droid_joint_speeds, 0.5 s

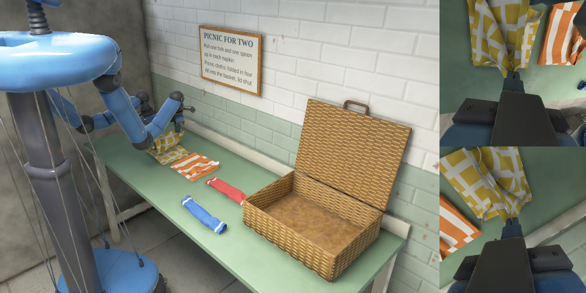R joints 13 16 102 13 -105 -140, 558 -274 954, 25 17 -95, 70 65 30, 2. L joints -43 29 82 12 -103 10, 450 -188 955, -5 -23 -97, -59 -78 22, 2. Torso joints 727. Base. Camera -1054 -1033 1772, 84 27 -47, 29 -96 -3

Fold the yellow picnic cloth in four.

[0.10, -0.04, -0.08, -0.06, -0.04, -0.16, 0.96, -0.12, -0.02, -0.14, 0.01, 0.19, 0.09, 0.96, 0.000, 0.000, 0.000, 0.000]
